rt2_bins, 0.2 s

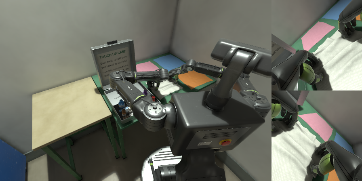R 553 -55 815, 0 1 -100, 83 55 0, 41, tips 15 20 124, 21 75 125, 4 76 125, -12 72 122, -27 74 109. L 483 107 815, 0 0 -100, -95 -30 0, 39, tips 15 -20 125, 21 -73 125, 4 -75 125, -12 -71 122, -28 -73 109. Base. Camera -275 319 1497, 73 -6 -68, -9 -100 -1

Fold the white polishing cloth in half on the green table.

0 128 128 128 128 128 128 165 128 129 128 128 127 128 128 128 128 128 127 128 128 127 128 128 128 128 128 128 128 174 129 127 128 128 128 128 128 129 128 128 129 128 128 129 128 128 128 128
